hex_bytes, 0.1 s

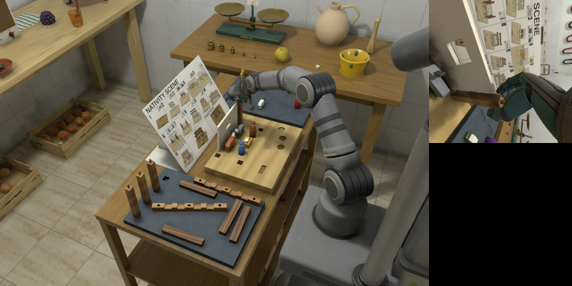R 57 885 1238, 22 85 48, -90 -1 44, 36, tips 12 15 104, 17 64 105, 3 64 105. Base. Camera 1052, -3 67 74, 100 5 0

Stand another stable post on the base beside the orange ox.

7C380878B8008008008F0800800800800800800800800800800800800
